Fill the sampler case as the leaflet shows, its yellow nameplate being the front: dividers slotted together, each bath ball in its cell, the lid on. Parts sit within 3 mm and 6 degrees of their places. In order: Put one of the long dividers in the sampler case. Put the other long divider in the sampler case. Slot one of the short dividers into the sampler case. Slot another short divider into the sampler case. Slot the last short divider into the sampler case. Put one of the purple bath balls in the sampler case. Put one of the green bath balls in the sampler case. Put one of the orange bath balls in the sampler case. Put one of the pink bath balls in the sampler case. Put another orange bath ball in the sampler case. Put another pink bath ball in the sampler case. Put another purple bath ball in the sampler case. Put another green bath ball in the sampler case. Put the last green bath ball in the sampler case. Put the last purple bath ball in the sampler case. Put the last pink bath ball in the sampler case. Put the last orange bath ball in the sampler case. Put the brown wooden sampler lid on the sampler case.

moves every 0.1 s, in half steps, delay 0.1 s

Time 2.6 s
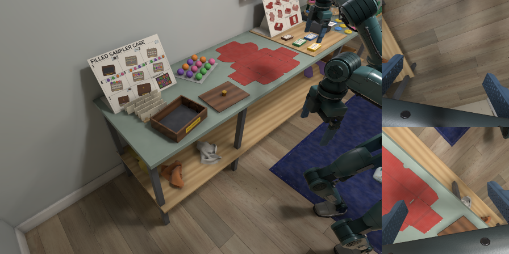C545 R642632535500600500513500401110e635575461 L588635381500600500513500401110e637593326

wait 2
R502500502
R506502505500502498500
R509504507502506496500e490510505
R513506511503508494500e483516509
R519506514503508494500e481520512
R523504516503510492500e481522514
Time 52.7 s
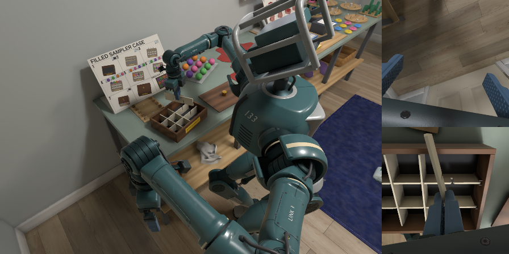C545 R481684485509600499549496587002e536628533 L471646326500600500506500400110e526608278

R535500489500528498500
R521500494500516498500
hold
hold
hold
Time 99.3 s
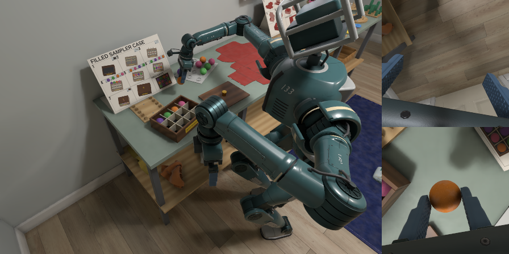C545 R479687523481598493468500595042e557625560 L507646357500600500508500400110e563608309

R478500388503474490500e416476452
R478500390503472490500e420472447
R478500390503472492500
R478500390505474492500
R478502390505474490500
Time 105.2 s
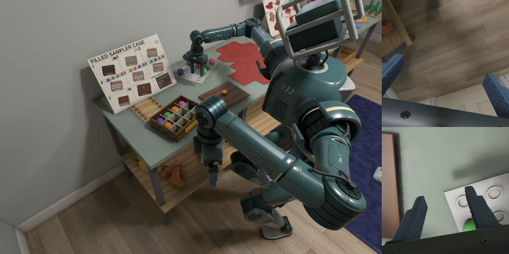C545 R506692557502600501415501553053e580634566 L507646357500600500508500400110e563608309

R541506602e544520500
R541506600502498498500e538522499
R541506600502496500500
R543508600
R543506602502496498500
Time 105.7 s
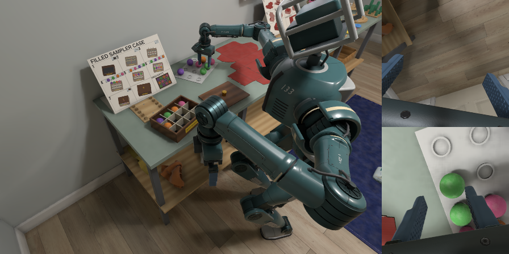C545 R517693584502600500414501550053e590638566 L507646357500600500508500400110e563608309

R541506602
R538506596502496500500
R530504575
R520502550
R508500525
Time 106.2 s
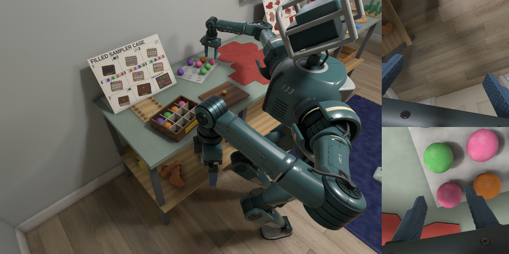C545 R526694605502600500412501548053e590637566 L507646357500600500508500400110e563608309

hold
hold
hold
hold
R500518500498500498500
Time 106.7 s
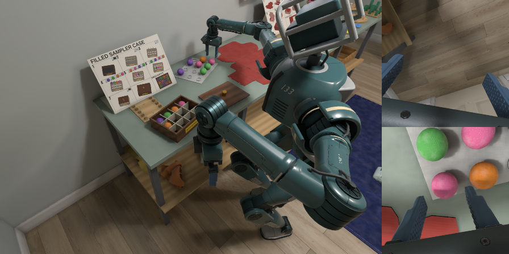C545 R526695607502600501412501548053e589637566 L507646357500600500508500400110e563608309

R500536500
R498542500e492504499
R498538498e496506500
R498522498
R500508500
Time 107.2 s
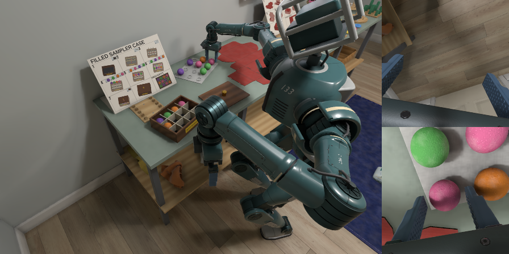C545 R526703607503600500412502548053e588638566 L507646357500600500508500400110e563608309

hold
R500500500500500500486
hold
hold
hold
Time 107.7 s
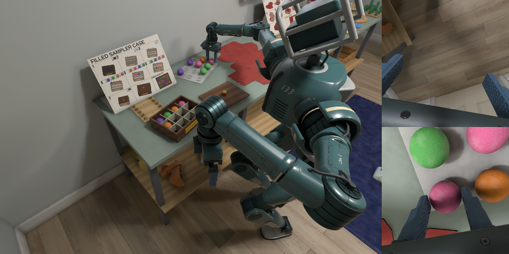C545 R526703607503600500412502548043e588638566 L507646357500600500508500400110e563608309

R500500500500500500494
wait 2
R500480500
R500458498
R497436488
R490426473500502500500
R481442446
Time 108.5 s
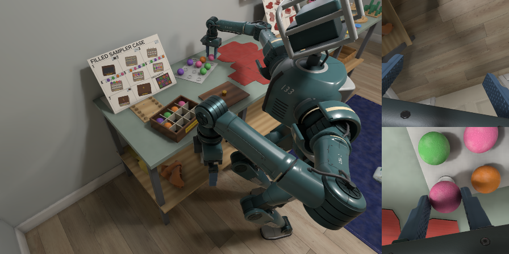C545 R525691604503600501413502548043e589638566 L507646357500600500508500400110e563608309

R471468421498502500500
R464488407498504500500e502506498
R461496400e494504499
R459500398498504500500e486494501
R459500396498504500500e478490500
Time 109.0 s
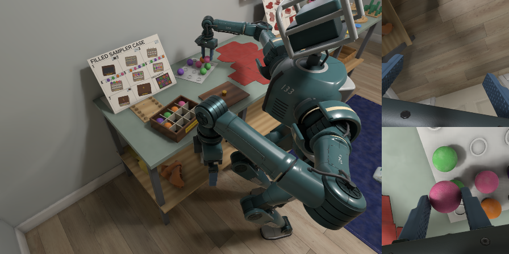C545 R515687577503600501414502552043e589638566 L507646357500600500508500400110e563608309

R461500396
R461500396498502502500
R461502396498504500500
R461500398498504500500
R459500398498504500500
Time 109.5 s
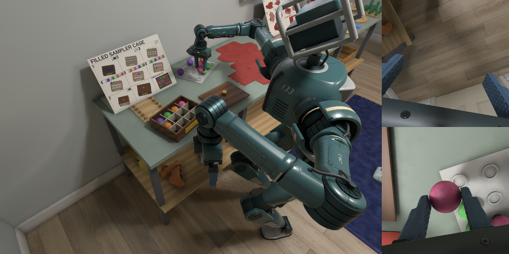C545 R504687549503600501416502554037e578633566 L507646357500600500508500400110e563608309

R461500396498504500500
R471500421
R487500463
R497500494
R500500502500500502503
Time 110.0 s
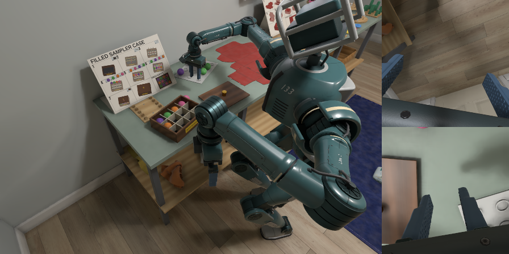C545 R499687536503600500417503556037e568629564 L507646357500600500508500400110e563608309

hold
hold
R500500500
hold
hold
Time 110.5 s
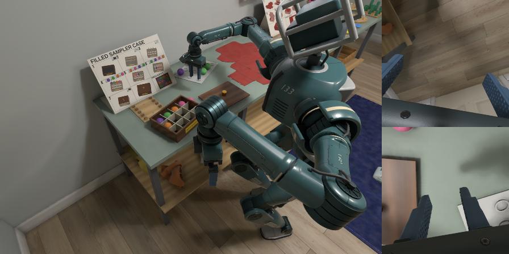C545 R499687536503600501417502556040e568629564 L507646357500600500508500400110e563608309

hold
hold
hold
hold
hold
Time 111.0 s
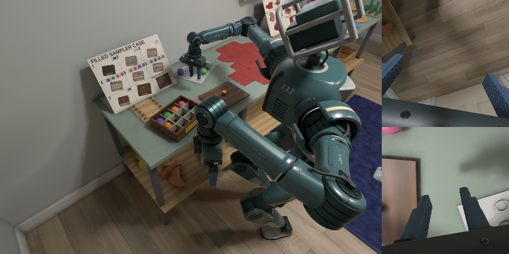C545 R499687536503600501417502556040e568629564 L507646357500600500508500400110e563608309

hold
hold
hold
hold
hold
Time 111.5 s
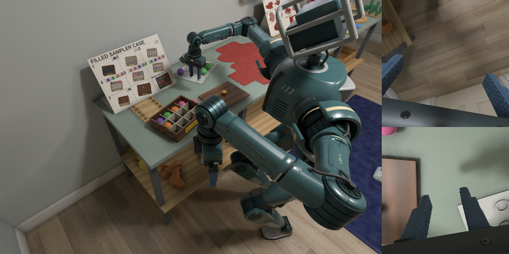C545 R499687536503600501417502556040e568629564 L507646357500600500508500400110e563608309

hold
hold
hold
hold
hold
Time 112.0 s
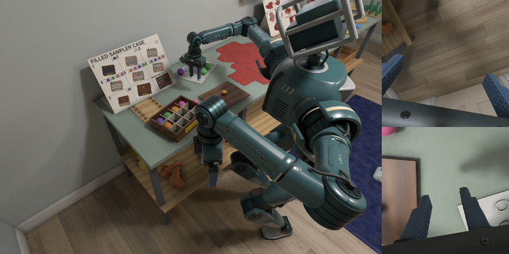C545 R499687536503600501417502556040e568629564 L507646357500600500508500400110e563608309

hold
hold
R500500496500500500513
R500500482
R498500460
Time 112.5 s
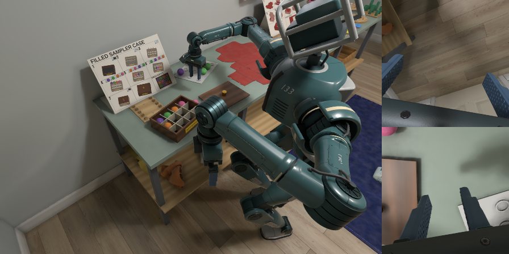C545 R499687533503600501417502556053e568629564 L507646357500600500508500400110e563608309

R496500429
R494500405
R493500395498500500500
R495502397
R497510415e448480473
